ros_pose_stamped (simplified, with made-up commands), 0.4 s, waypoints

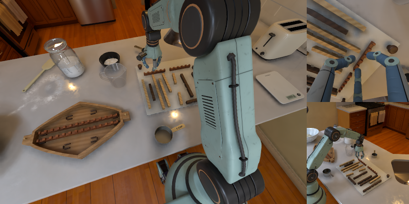R 553 33 95, 0 0 -100, 100 -6 0, 36, tips 0 -15 146, 28 16 146, -27 16 147. Base. Camera 38 190 596, 49 -15 -86, -30 -96 0
pose: {position: {x: 0.5533, y: 0.0327, z: 0.0951}, orientation: {x: 0.728, y: 0.686, z: -0.002, w: 0.001}}
gripper: {position: 0.0364}
thumb: {thumb_x: 0.0000, thumb_y: -0.0151, thumb_z: 0.1463}
index: {index_x: 0.0276, index_y: 0.0160, index_z: 0.1465}
middle: {middle_x: -0.0273, middle_y: 0.0158, middle_z: 0.1470}
base: {forward: 0.0000, left: 0.0000, turn_left: 0.000}

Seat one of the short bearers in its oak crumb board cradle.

pose: {position: {x: 0.5864, y: -0.0024, z: 0.0654}, orientation: {x: 0.731, y: 0.683, z: 0.000, w: 0.005}}
gripper: {position: 0.0361}
thumb: {thumb_x: 0.0000, thumb_y: -0.0152, thumb_z: 0.1455}
index: {index_x: 0.0272, index_y: 0.0159, index_z: 0.1465}
middle: {middle_x: -0.0271, middle_y: 0.0158, middle_z: 0.1470}
